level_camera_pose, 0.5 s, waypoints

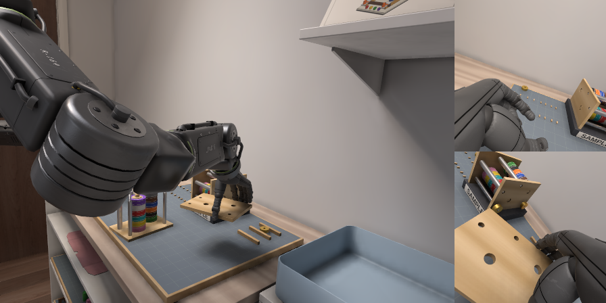R 14 266 657, -4 100 3, 48 -1 88, 81, tips 13 -13 102, 18 95 101, 3 95 102, -10 95 100, -23 87 86. L -315 242 942, 79 51 -32, -37 -1 -93, 15, tips 13 -20 104, 13 -59 105, 6 -37 62, -8 -33 55, -18 -33 49. Base. Camera 401, 1 20 98, 100 -6 0
R504567414496600503548499588081t500500500i500500500m500500500r500500500l500500500 L421561486579551468463499407015t500500500i500500500m500500500r500500500l500500500 B500500500

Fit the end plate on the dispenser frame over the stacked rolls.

R486556426494600501505499600081t498518503i500486504m501492501r501494502 L421561486579552468463499407015
